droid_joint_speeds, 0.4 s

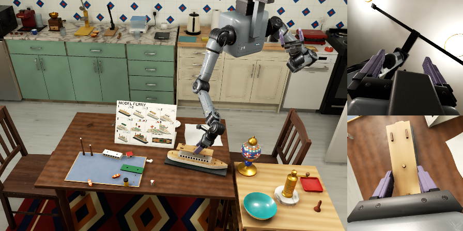R joints 5 28 8 71 4 -98 -62, 350 -594 147, -38 -34 -86, -67 74 0, 57. L joints 51 30 -71 116 44 37 -139, 384 -10 795, -12 -45 88, 78 50 37, 94. Torso joints 618. Base. Camera 1500 -1497 1379, -70 44 -56, 52 85 1

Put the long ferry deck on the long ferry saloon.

[0.08, -0.03, -0.07, -0.27, 0.00, 0.21, 0.05, 0.50, 0.00, 0.00, 0.00, 0.00, 0.00, 0.00, 0.00, 0.00, 0.000, 0.000, 0.000, 0.000]
